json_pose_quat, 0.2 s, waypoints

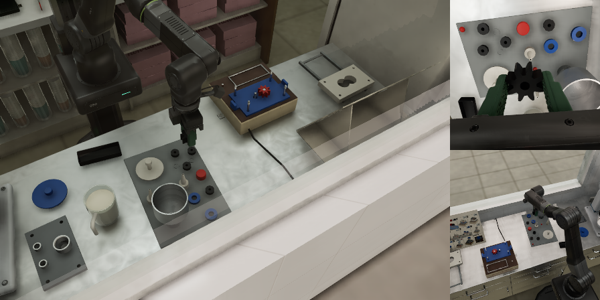R 648 92 239, 0 -1 -100, 100 -10 0, 42. Base. Camera 1291 -200 1099, -51 33 -80, 51 86 3
{"arm": {"position": [0.648, 0.092, 0.239], "rotation": [0.003, 0.741, 0.672, -0.002], "gripper": 0.042}, "base": [0.000, 0.000, 0.000]}

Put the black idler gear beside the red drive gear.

{"arm": {"position": [0.573, 0.256, 0.221], "rotation": [0.003, 0.735, 0.678, -0.003], "gripper": 0.032}}
